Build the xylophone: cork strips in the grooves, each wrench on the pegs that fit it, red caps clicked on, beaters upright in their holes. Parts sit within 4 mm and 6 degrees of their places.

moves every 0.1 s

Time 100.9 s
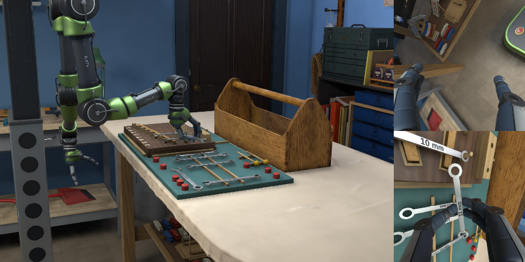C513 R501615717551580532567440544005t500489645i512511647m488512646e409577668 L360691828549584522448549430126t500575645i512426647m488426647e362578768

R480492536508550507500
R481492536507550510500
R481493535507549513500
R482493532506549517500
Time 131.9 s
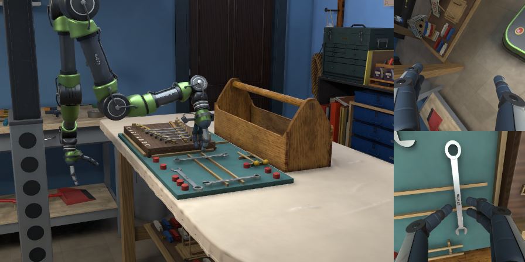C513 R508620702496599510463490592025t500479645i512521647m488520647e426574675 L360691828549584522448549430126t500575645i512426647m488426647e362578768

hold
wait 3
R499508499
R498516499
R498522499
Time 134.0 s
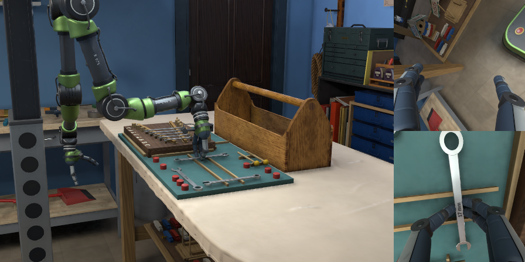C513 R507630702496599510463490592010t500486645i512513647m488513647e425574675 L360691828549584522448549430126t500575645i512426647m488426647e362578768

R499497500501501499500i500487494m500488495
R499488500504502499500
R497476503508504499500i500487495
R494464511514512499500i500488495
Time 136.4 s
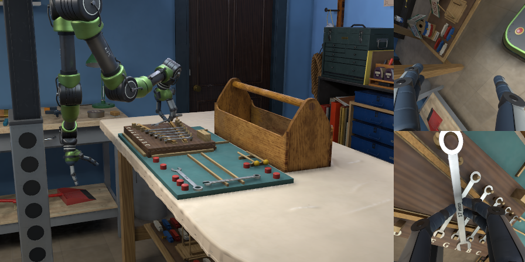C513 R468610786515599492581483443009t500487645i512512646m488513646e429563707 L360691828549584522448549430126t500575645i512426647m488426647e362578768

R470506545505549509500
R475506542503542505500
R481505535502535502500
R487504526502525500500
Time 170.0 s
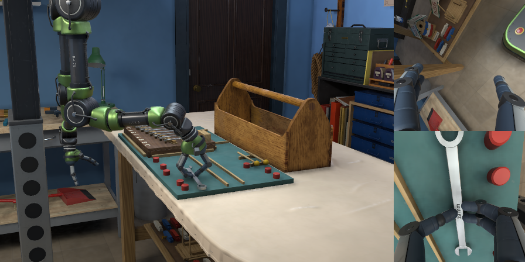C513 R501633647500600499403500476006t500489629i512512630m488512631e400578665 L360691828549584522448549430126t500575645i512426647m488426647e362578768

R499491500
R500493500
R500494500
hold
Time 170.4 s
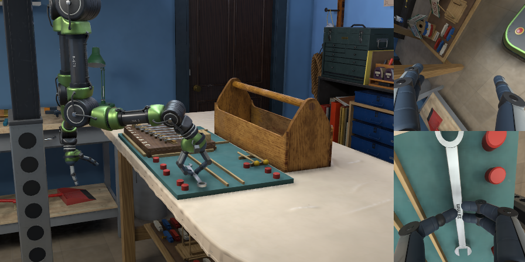C513 R501631647500600499403500476006t500488629i512512631m488511631e400578665 L360691828549584522448549430126t500575645i512426647m488426647e362578768

hold
hold
hold
R497494504500499500500
R496488511500497500500
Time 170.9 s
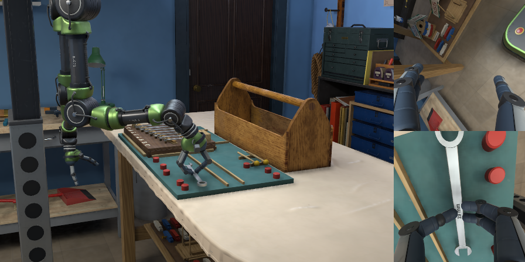C513 R501630647500600499403500476006t500488629i512512631m488511631e400578665 L360691828549584522448549430126t500575645i512426647m488426647e362578768

R492483525500492500500
R488482540500488500500
R484482554501484500500
R481483564501482500500
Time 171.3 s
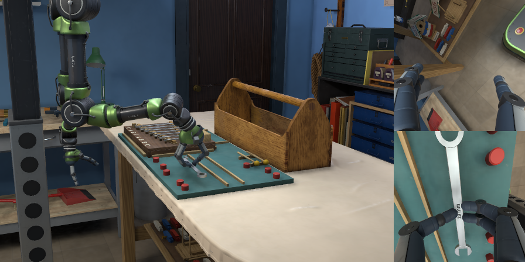C513 R499626655500600499405500468006t500488629i512512631m488511631e396577665 L360691828549584522448549430126t500575645i512426647m488426647e362578768

R479484569501480500500
R479485571501479500500
R478487571501479500500
R479487571501479500500
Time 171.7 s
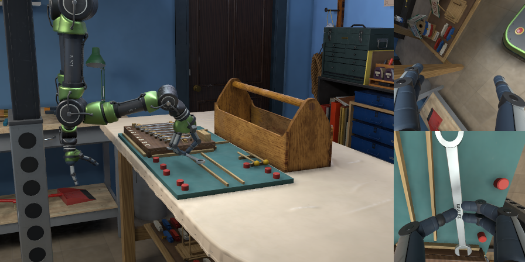C513 R492621679500600499416500446006t500488629i512511631m488511631e392577663 L360691828549584522448549430126t500575645i512426647m488426647e362578768

R479489572501479500500
R479489572501479500500
R479489573501478500500
R479489573501479501500
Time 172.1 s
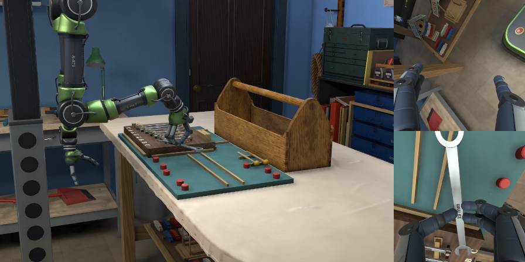C513 R485618702501600499431500428006t500488629i512511631m488511631e393577661 L360691828549584522448549430126t500575645i512426647m488426647e362578768

R479490573501479500500
R479491573501479500500
R479491573501478500500
R479491573501478501500
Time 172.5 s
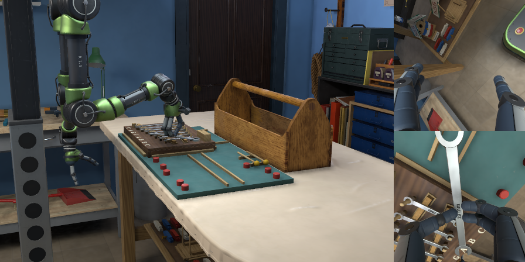C513 R479615725501600499449500414006t500488629i512511631m488511631e400577662 L360691828549584522448549430126t500575645i512426647m488426647e362578768

R479491573501478501500
R479492573501479501500
R479492573501479500500
R479493573501479500500
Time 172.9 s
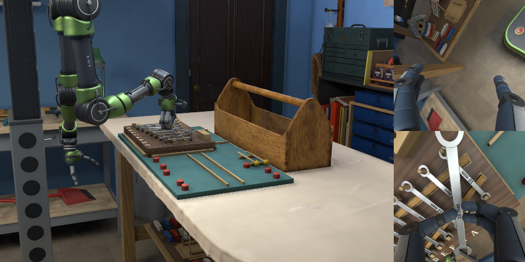C513 R473613748500600499470500404006t500488629i512511631m488511631e409577671 L360691828549584522448549430126t500575645i512426647m488426647e362578768

R479493573501479500500
R479493573501478500500
R479494573501479500500
R479494572500479500500
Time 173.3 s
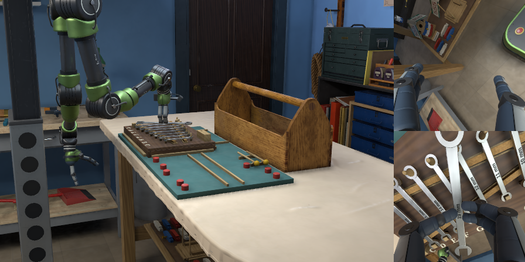C513 R466611771500600500493500400006t500488629i512511631m488511631e417574684 L360691828549584522448549430126t500575645i512426647m488426647e362578768

R479496572501479500500
R479496572501479500500
R479499571501479501500
R480500568501480500500
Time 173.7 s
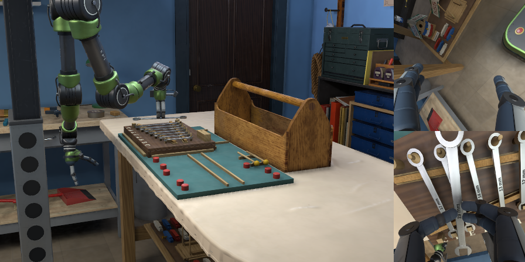C513 R461611791500600499514499401006t500488629i512511631m488511631e422568701 L360691828549584522448549430126t500575645i512426647m488426647e362578768

R483502558501482500500
R486504547501485500500
R490505533501490500500
R493506522501493500500
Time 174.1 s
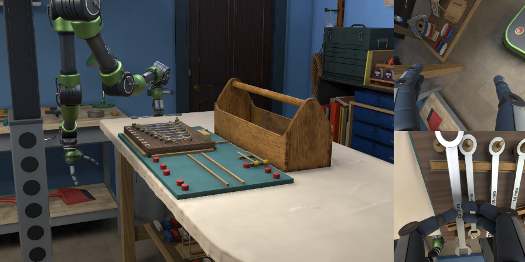C513 R455612811500600499534499406006t500488629i512511631m488511631e425559716 L360691828549584522448548430126t500575645i512426647m488426647e362578768

R496505511
R498504505
R499503501
hold
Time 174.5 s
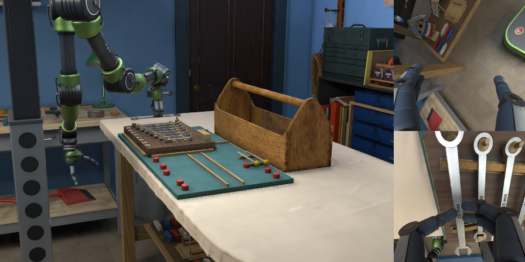C513 R454614815500600500537500407006t500488629i512511631m488511631e426557719 L360691828549584522448549430126t500575645i512426647m488426647e362578768

hold
Ri500493496m500493495
hold
hold
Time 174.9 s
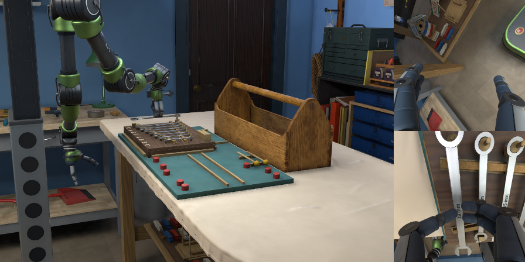C513 R454614815500600500537500407006t500488629i512511631m488511631e426556719 L360691828549584522448549430126t500575645i512426647m488426647e362578768

hold
hold
hold
R499498498
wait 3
R500500498
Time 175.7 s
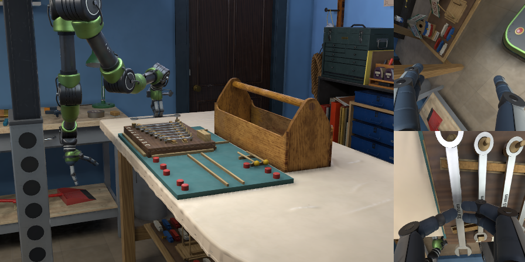C513 R454614815500600500537500407006t500488629i512511631m488511631e426557719 L360691828549584522448549430126t500575645i512426647m488426647e362578768

R500502498
R500504497501500499500
R499505498
R499506498
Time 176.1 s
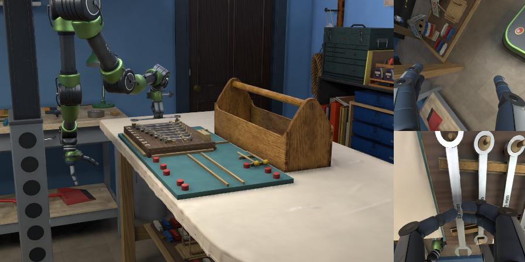C513 R454616814501600501537500407006t500488629i512511631m488511631e426557718 L360691828549584522448549430126t500575645i512426647m488426647e362578768

R499506498
R499507498
R499507498
R500507498
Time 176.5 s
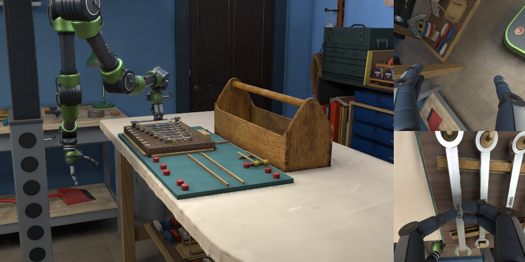C513 R454618814501600501537500407006t500488629i512511631m488511631e426557718 L360691828549584522448549430126t500575645i512426647m488426647e362578768

R500506499
R500506499499500501500
R500505499t500505497i500496498m500496498
Rt500501500i500499500m500499500
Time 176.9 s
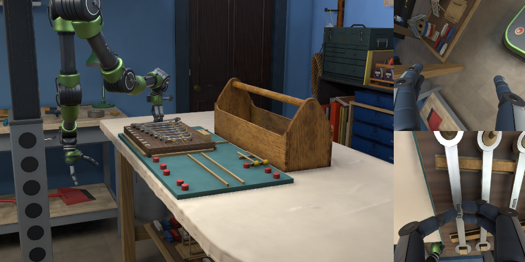C513 R454620814501600500537500407006t500488629i512512631m488512631e426556719 L360691828549584522448549430126t500575645i512426647m488426647e362578768

R499499498500500500500t500498500i500501500m500501500
Rt500497500i500503500m500503500
Rt500495500i500504500m500505500
Rt500492501i500507500m500508500
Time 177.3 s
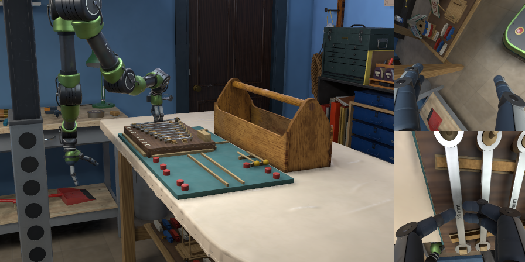C513 R454620814500600500537500407011t500486629i512514631m488514631e426557719 L360691828549584522448549430126t500575645i512426647m488426647e362578768

Ri500506500
hold
Rm500501500
R500499499
hold
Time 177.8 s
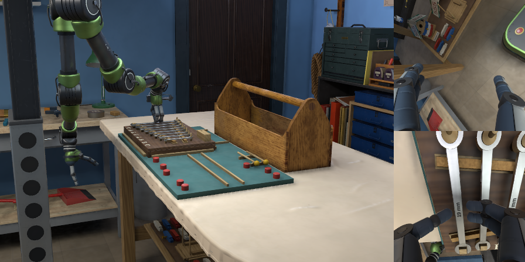C513 R454620814501600500537500407023t500480630i512520631m488520631e426557718 L360691828549584522448549430126t500575645i512426647m488426647e362578768

hold
hold
hold
R499489498
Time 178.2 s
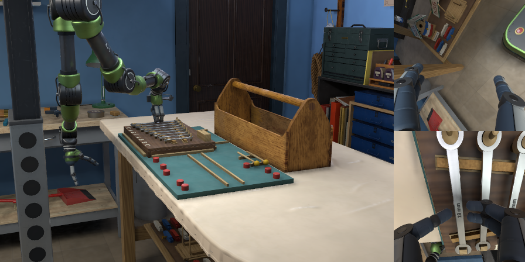C513 R454620814501600500537500407023t500480630i512520631m488520631e426556719 L360691828549584522448549430126t500575645i512426647m488426647e362578768

R499479498
R499473498
R499475499
R499483499
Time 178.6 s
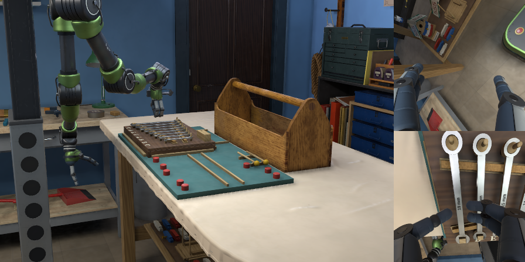C513 R454613814501600500537500407023t500480630i512520631m488520631e426557718 L360691828549584522448549430126t500575645i512426647m488426647e362578768

R499490499
hold
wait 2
Rt500499500
Rt500493507i500506506m500506506
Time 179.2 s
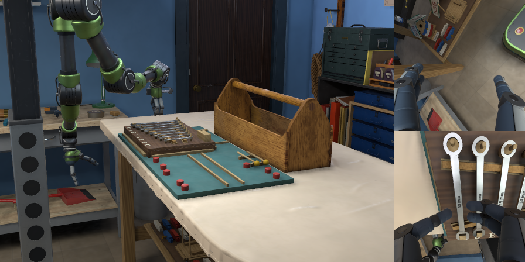C513 R454611814501600500537500407023t500479630i512520631m488520631e426557718 L360691828549584522448549430126t500575645i512426647m488426647e362578768

Rt500476516i500523515m500523515
Rt500458516i500542516m500542516
Rt500458509i500546509m500546509
hold
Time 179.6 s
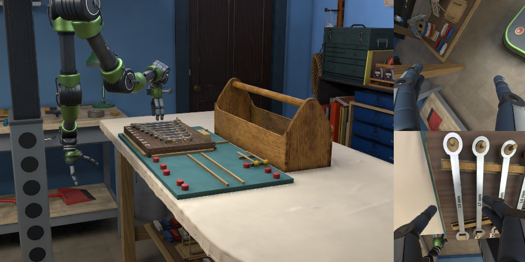C513 R454611814501600500537500407100t500441647i512558649m488558649e426557718 L360691828549584522448549430126t500575645i512426647m488426647e362578768

Rt500485498i500516498m500516498
Rt500493499
Rt500496499
R499498498t500503500i500496500m500496500
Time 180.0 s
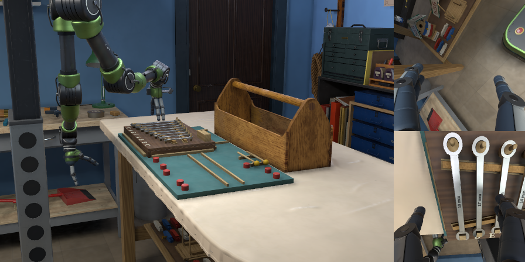C513 R454611814501600500537500407126t500426646i512574647m488574647e426557718 L360691828549584522448549430126t500575645i512426647m488426647e362578768

R500490497t500512500i500488500m500488500
R500482493501501500500
R501479480500504499500t500510499i500490499m500490499
R501481463500507500500t500510499i500490499m500490499
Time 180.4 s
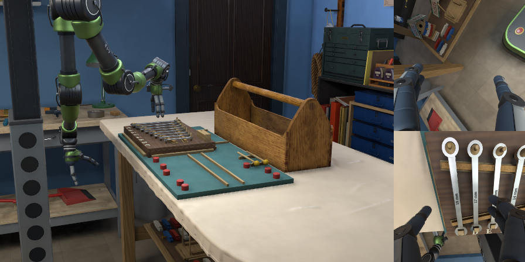C513 R454607812501600500535500406104t500439646i512560647m488560647e426558717 L360691828549584522448549430126t500575645i512426647m488426647e362578768

R503488445499511500500t500511500i500489500m500489500
R504493432499514500500t500512500i500488500m500488500
R505498425499515500500t500512500i500487500m500488500
R505501422499516500500t500512500i500488500m500488500
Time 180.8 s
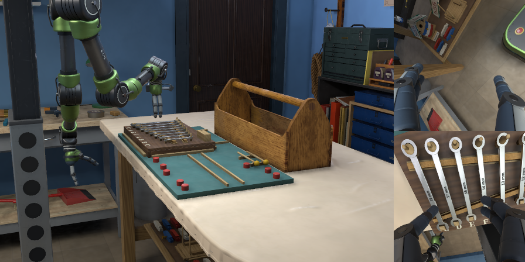C513 R456604792501600500521500402075t500454645i512545646m488546647e421568702 L360691828549584522448549430126t500575645i512426647m488426647e362578768

R504504421499516500500t500512500i500488500m500488500
R504507421498516500500t500512500i500488500m500488500
R504508421498516500500t500512500i500488500m500488500
R505509422498516500500t500512500i500488500m500488500
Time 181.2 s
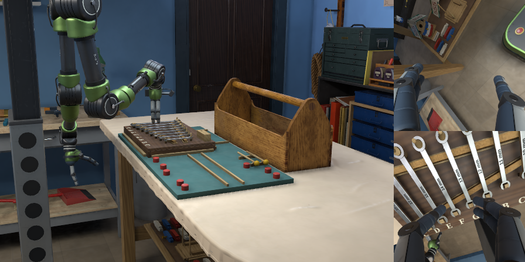C513 R457607767501600499503499400047t500468646i512531647m488532647e414575683 L360691828549584522448549430126t500575645i512426647m488426647e362578768

R505510422498516500500t500502500i500498500m500498500
R505511422498516500500t500507498i500495499m500494499
R505513422498516500500t500501500i500499500m500499500
R504513422499516500500t500507499i500495499m500494499
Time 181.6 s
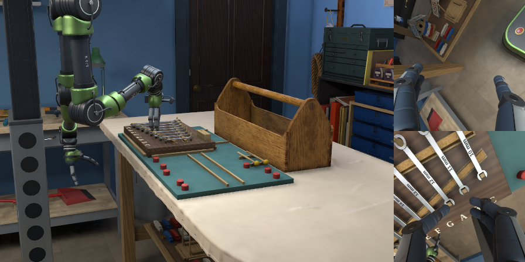C513 R459610746500600498488498401036t500474645i512527646m488527646e404578666 L360691828549584522448549430126t500575645i512426647m488426647e362578768

R504514422499516500500t500501501i500498500m500497500
R504515423499516500500t500503500i500497500m500497500
R504517424498516500500t500508498i500493499m500493499
R504518427498515500500t500499500i500499500m500500501
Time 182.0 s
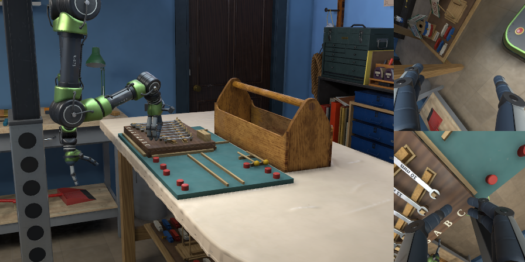C513 R461615718499600497469497405025t500480644i512522646m488521646e390576654 L360691828549584522448549430126t500575645i512426647m488426647e362578768

R503518436498513500500i500501501
R503517447499511500500i500503501m500503500
R502515461499508500500m500501500
R502512473499506500500
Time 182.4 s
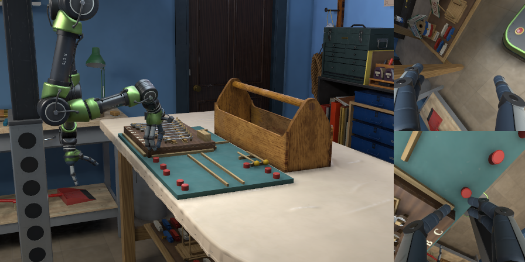C513 R462620702498600497458496409032t500475645i512524647m488524647e378574653 L360691828549584522448549430126t500575645i512426647m488426647e362578768

R501509484
R501507491
hold
hold
